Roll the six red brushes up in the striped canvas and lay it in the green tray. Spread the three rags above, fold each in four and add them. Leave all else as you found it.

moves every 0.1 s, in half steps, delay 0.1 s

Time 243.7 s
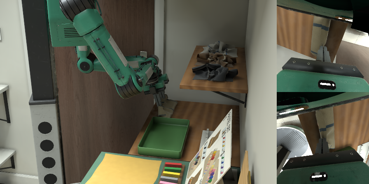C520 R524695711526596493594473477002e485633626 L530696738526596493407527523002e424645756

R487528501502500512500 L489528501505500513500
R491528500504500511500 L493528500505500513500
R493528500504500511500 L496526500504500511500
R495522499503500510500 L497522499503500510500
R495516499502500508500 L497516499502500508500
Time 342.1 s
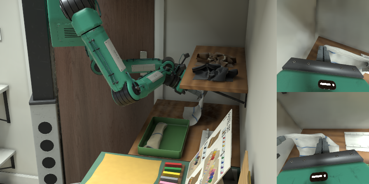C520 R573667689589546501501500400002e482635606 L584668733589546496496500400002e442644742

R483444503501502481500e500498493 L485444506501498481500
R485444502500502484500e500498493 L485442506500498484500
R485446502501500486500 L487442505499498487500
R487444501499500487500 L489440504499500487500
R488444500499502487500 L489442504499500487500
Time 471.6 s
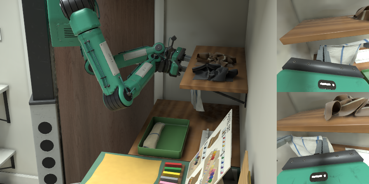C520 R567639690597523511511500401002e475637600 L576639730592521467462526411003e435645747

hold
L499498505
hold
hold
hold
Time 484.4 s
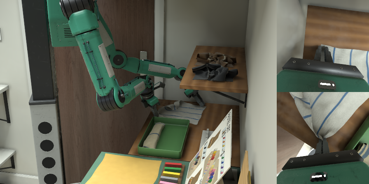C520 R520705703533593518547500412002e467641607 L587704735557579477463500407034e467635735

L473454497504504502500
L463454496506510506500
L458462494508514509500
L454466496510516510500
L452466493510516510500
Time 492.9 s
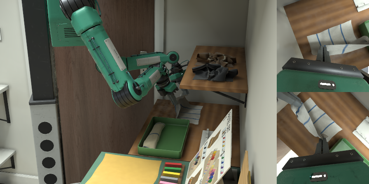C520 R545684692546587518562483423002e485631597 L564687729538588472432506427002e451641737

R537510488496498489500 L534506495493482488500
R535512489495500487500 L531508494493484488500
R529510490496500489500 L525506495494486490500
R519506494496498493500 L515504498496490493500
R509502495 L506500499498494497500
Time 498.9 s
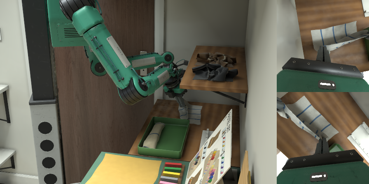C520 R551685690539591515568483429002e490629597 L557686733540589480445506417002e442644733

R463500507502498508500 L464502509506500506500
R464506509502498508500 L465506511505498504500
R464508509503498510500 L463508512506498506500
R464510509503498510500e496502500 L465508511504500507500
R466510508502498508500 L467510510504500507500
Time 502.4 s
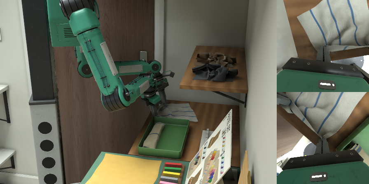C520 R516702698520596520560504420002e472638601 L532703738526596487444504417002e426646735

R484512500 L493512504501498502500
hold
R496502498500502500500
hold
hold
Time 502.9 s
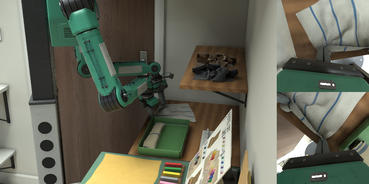C520 R514704698519596520558505419002e470639601 L531704739525596487445503417002e426646735

hold
L499502503502500499533
hold
hold
R498496501 L501500497
hold
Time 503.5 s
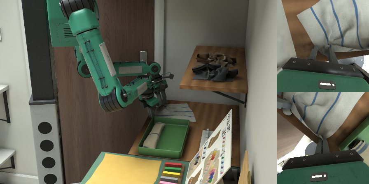C520 R514704698519596520558505418002e470639601 L532705739525596488445504417035e426646735

hold
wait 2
L498490501
L498478501
L503466501499500498500
L505460501
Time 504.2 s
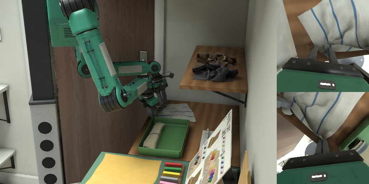C520 R514704698519596520558505419002e470639601 L532702739526596488445504417035e426646735

L514456501498498497500
L520460498498496497500
L526462497498496497500
L529464498498494497500
L531464498497494495500e530496488
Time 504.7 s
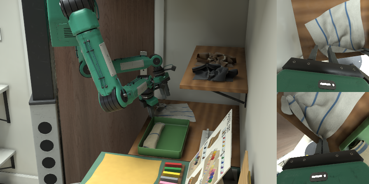C520 R514704698519596520558505419002e470639601 L537692739529595487447504415035e430645734

L529464498498496497500
L523470496498496497500
L517478497
L506490499
hold
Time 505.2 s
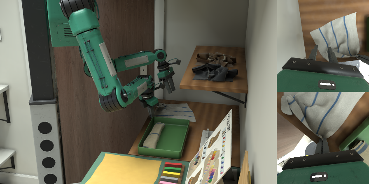C520 R514704698519596520558505419002e470639601 L544685738532594486450504413035e435645733

L498498501
hold
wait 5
R500498500 L505506501496496498492
R502498499 L516514504495494496500
R502498496 L527524507493492492492
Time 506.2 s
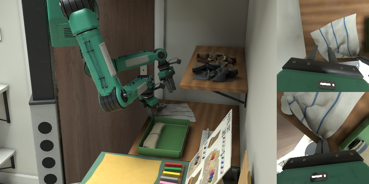C520 R514704698519596520558505419002e470639601 L545686739533593486452504412027e436645733

R502498496 L535532510493490488500
R502498496 L537536509493490488492
R502498496 L538536510491490489500
R504498495 L537534509491490489494
R505498497 L533530509494490490500
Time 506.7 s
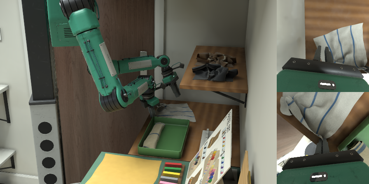C520 R515704697519596520558505419002e471639601 L555695741543589483460501408007e441644733

R503500498 L522524506496494493500
R501500497 L511518503498498497500
R501500497 L505514501499498498500
R501500497 L504514500499498498500
R502502496 L504514500499500498504
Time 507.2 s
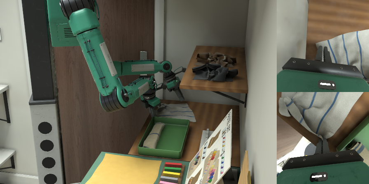C520 R516704696519596520558505419002e471639600 L559701743547586482464500407006e443643734

L504516500499500498504
R502500499 L505516501501498497497
R502502499 L503516501
R501502497 L503510501
L503508501
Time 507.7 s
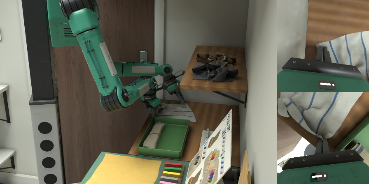C520 R517705696519596520558505419002e471638600 L561706743549586482465501407005e444643734

hold
R499502498 L499500498500500500497
L497500499
L497500499500500500507
hold
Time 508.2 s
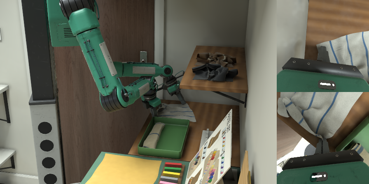C520 R517705696519596520558505419002e471638600 L561706743549585482465501406001e445643735

hold
L503500498
L510500497
L518500495499500498500
L524500493498498497500
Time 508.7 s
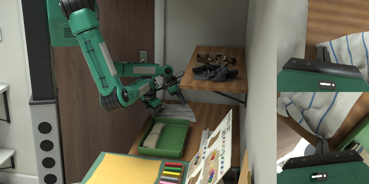C520 R517705696520596520558505419002e471638600 L563706742549585482465501406004e447642735

L527500494498498497500
L528500493e529490495
L527500494498500497500e529490495
L526500492e526492497
L526500492500498496500e525492500
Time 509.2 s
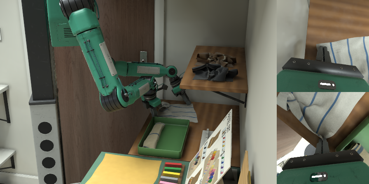C520 R517705696520596520558505419002e471638600 L570706741552584481465500406004e453640734

L526498492
L526498490498500497500
L526500490498502497500
L525498488498502497500
L524498489498502497500
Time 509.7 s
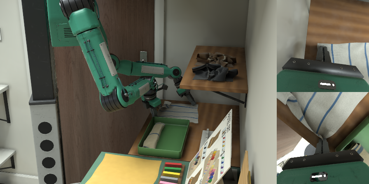C520 R517705696520596520558505419002e471638600 L577706739554582481466501406004e459638734

L524498489500500496500
L525498491500500496500
L520498491
L515498494499502498500
hold
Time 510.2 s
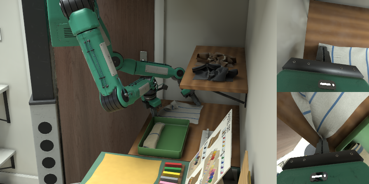C520 R517705696520596520558505419002e471638600 L583706736556580480465501406004e464636735

L500498500499500498500
hold
hold
hold
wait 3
L496488500
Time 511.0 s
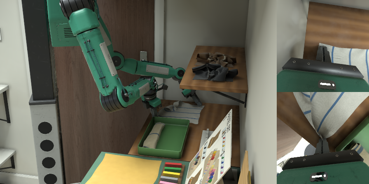C520 R517705696520596520558505419002e471638600 L584706736557580479465500406004e464636735

L491474500501502502500
L483460498502504503500
L473452497503506505500
L463452496507512508500
L456456495509516508500
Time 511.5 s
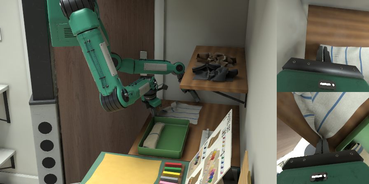C520 R517705696520596520558505419002e471638600 L578697736552582478460501408004e459638734

L454458496512518509500
L451462496510518510500e478508501
L450464494510518510500
L445470492511520512500
L444478495512520514500
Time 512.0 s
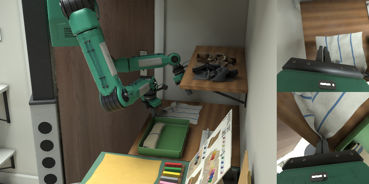C520 R517705696520596520558505419002e471638600 L566687734541589479445506417004e451641735

L444486495513520515500
L444490495514520517500
L446496494513520515500
L454498496510516513500
L466498497508512509500
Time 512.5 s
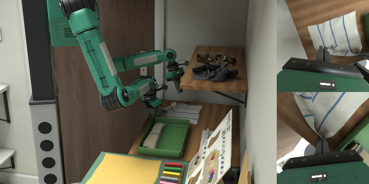C520 R517705696520596520558505419002e471638600 L552685733525595484431507428004e446643738

L480496498504506507500
hold
hold
hold
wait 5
L497506495501500502520
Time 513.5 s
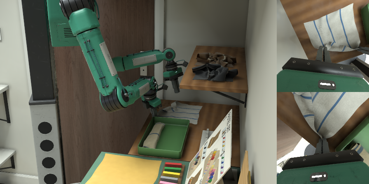C520 R517705696520596520558505419002e471638600 L550685733522596485429506430004e446643739

L493516488502502503500
L492524482504502507500
L490530478505502509500e506498483
L488534475505502509500
L487534473503502510500
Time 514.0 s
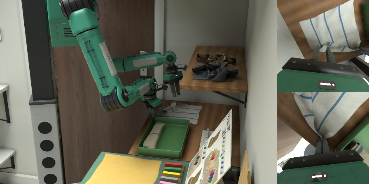C520 R517705696520596520558505419002e471638600 L548691729517598487427504431024e447643736

L487534477503502510500
L489532481504502507500
L492528486503502505500
L496522493
L498520497
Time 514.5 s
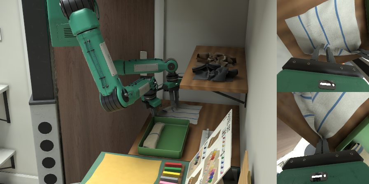C520 R517705696520596520558505419002e471638600 L546699724509599490426500433024e448642734

L497520499
L497520499
L497518499
L497516499
L499510498
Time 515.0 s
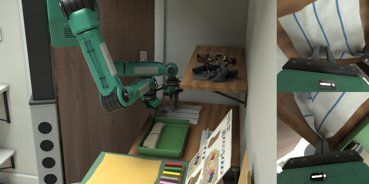C520 R517705696520596520558505419002e471638600 L546705723509599490426500433024e448642734

L497506499
L497500499
hold
hold
hold
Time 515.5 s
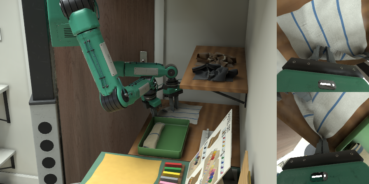C520 R517705696520596520558505419002e471638600 L545706723510599490426500433024e448642734

L498498501500500500492
hold
L500498500500500500493
hold
L497500499500500500497
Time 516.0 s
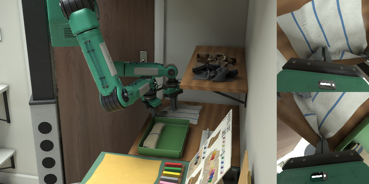C520 R517705696520596520558505419002e471638600 L546706723509599490426500433008e448642734

L497500499
L497498499499500498497
hold
hold
hold
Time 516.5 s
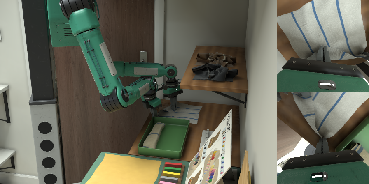C520 R517705696520596520558505419002e471638600 L545706723510599490426500433002e448642734

L499492503
L496484505499498498500
L493476508499496494500
L492468509498494492500
L493466511496494493500
L493466511495494491500
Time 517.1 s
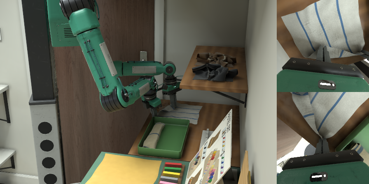C520 R517705696520596520558505419002e471638600 L544701725514598489428502430002e444643735

L489468513495496491500
L486472515495494491500
L483476519496490489500
L479480519495488487500
L477484520497488486500e457506493
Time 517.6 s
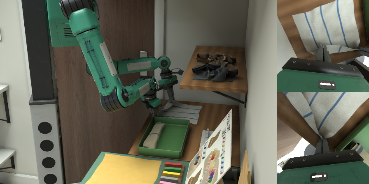C520 R517705696520596520558505419002e471638600 L541694729524596486433506426002e434645736

L476488523497488486500e456504491
L477494520497488486500
L474496519496488489500
L472500520496490489500
L474504519498490488500
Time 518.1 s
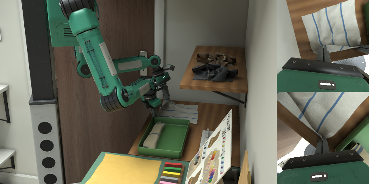C520 R517705696520596520558505419002e471638600 L535691734537592485443510419002e422646734

L475510517498490488500
L474514515496492489500
L476516514497494490500
L477518516499494489500
L477518516499494489500
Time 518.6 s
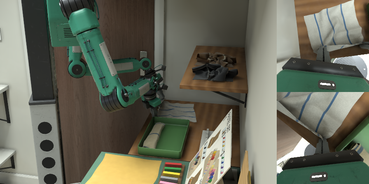C520 R517705696520596520558505419002e471638600 L529695738546587485449512415002e410645734

L476520514500494491500
L482516513500496493500
L488510511501496495500
L492504509
L497500506502498499500
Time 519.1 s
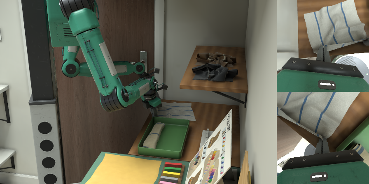C520 R517705697520596521558506419002e471638600 L524699740553584485454514412002e404644734

hold
hold
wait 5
R500496493 L502496503503500501500
R505490493e512494493 L505492501504500502500
R509480492497500499500 L509486500503500505500
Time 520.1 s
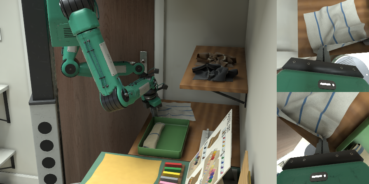C520 R518704697519596520558505419002e472638600 L524699740552584485454514412002e405645734

R511474491498498497500 L511482499504500507500
R512472493 L512482498504502507500
R513472495498500497500 L511482496504502507500
R516472496 L513484495502502508500
R518474495498498497500 L517484493502502508500
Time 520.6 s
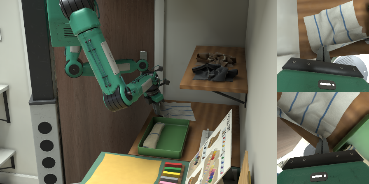C520 R522697696521596520559503419002e475636599 L528695738547587486452512413002e410645733

R522478494498498497500 L521486493502502508500
R525480495497498495500 L522488494
R527482494497498495500 L525488495500502504500e537502493
R527484494497498495500 L525490495500502504500e538500494
R529488495499498494500 L527492494
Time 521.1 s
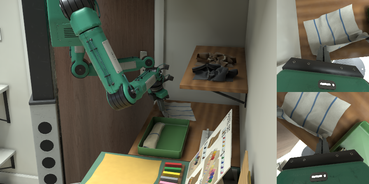C520 R528693695525595518561499421002e479635599 L534692737542590486450510414002e419646732

R529492495498498492500 L527494494501502502500
R529492495496498493500 L527492494499502503500
R529492495497498495500 L527492494
R529492495499498494500 L527494494499502503500
R529492495499498494500 L528494496
